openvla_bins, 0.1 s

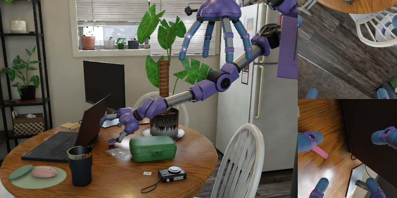R -191 156 1353, -74 42 52, -1 -78 62, 119, tips 0 -70 179, 69 0 179, 0 69 179, -69 0 179. L 216 -142 831, 0 97 22, -9 -22 97, 195, tips 0 110 179, 110 0 179, 0 -110 179, -110 0 179. Camera 1299, -1 -98 -22

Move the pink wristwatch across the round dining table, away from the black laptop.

128 131 132 129 129 127 156 128 128 128 128 128 128 128 128 128 128 128 128 128 128 128 128 128 128 255 128 128 128 128 128 128 128 128 128 128 128 128
